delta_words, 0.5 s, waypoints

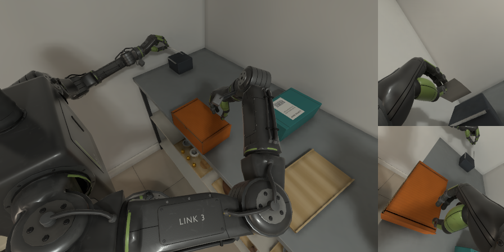R 80 469 462, -1 100 0, -52 -1 86, 26, tips 15 26 125, 24 67 125, 6 68 125, -10 41 66, -21 39 60. L -163 437 982, 72 48 51, -39 88 -27, 0, tips 15 -42 124, 24 -53 125, 7 -54 125, -10 -43 56, -22 -42 51. Base. Camera 1428, -5 75 65, 100 7 0

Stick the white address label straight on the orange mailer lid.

R right 0 open 1t501500500i500501500m500499500r500500500l500500500 L right 19 up 1 near 62 tipaway 0t501492497i499505498m499505498r500500500l500500500 B500500500
